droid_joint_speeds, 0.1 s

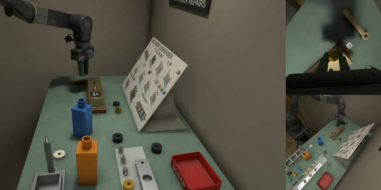R joints -45 49 55 0 76 -96, 548 403 101, 0 0 -100, 63 78 0, 25. Torso joints 409. Camera 551 -613 498, 25 86 -45, 97 -24 8

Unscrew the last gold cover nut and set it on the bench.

[-0.10, -0.06, 0.36, 0.00, -0.31, 1.90, 1.00, 0.000]
